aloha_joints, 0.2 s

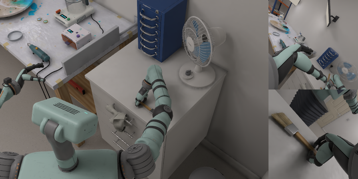R joints 65 38 -40 40 141 -130 -74, 546 -260 892, 6 5 -100, -65 76 0, 3, tips 15 27 89, 16 49 90, 5 37 60. L joints 42 88 -8 136 -127 42 -58, 437 158 1282, 27 -95 -14, -96 -28 6, 81, tips 13 10 103, 18 -89 104, 3 -89 105. Torso joints 271. Camera -410 -234 2151, 64 0 -76, -3 -100 -3
[0.726, 1.537, -0.136, 2.381, -2.223, 0.726, -1.006, 1.00, 0.013, 0.010, 0.103, 0.018, -0.089, 0.104, 0.003, -0.089, 0.105, 1.135, 0.656, -0.699, 0.697, 2.467, -2.265, -1.294, 0.04, 0.015, 0.027, 0.089, 0.016, 0.049, 0.090, 0.005, 0.037, 0.060, 0.271]

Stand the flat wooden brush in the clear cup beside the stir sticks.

[0.730, 1.536, -0.138, 2.382, -2.224, 0.728, -1.005, 1.00, 0.013, 0.010, 0.103, 0.018, -0.089, 0.104, 0.003, -0.089, 0.105, 1.134, 0.659, -0.700, 0.702, 2.469, -2.267, -1.290, 0.00, 0.016, 0.036, 0.086, 0.017, 0.041, 0.086, 0.005, 0.037, 0.057, 0.270]
